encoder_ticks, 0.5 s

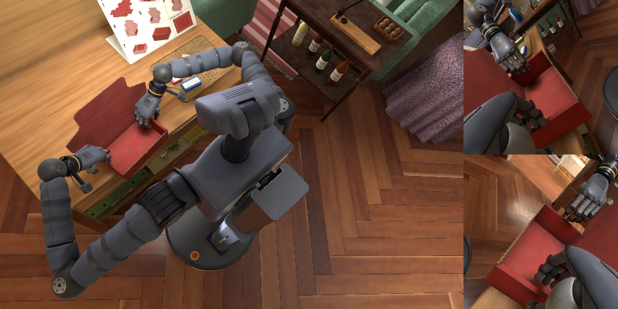R joints 75 27 -88 100 97 -57 -36, 433 29 856, 0 0 -100, -21 98 0, 29, tips 15 25 125, 21 68 125, 4 69 125, -12 69 122, -27 72 109. L joints 0 66 0 120 98 -75 -50, 382 286 877, 4 -3 -100, -22 97 -4, 34, tips 15 -24 125, 21 -69 125, 4 -76 128, -12 -70 122, -28 -72 109. Torso joints 644. Base. Camera -91 286 1917, 18 -36 -91, -66 -73 16
2900,2360,1051,3190,3149,1404,1638,29,15,25,125,21,68,125,4,69,125,-12,69,122,-27,72,109,2050,2799,2045,3418,3160,1200,1476,34,15,-24,125,21,-69,125,4,-76,128,-12,-70,122,-28,-72,109,644,0,0,2048

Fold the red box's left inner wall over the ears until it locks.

2902,2361,1053,3190,3151,1402,1638,30,15,25,124,21,68,126,4,69,125,-13,70,122,-27,71,109,2080,2790,2009,3421,3138,1195,1497,31,15,-25,125,21,-69,125,4,-72,127,-12,-70,122,-28,-72,109,644,0,0,2048
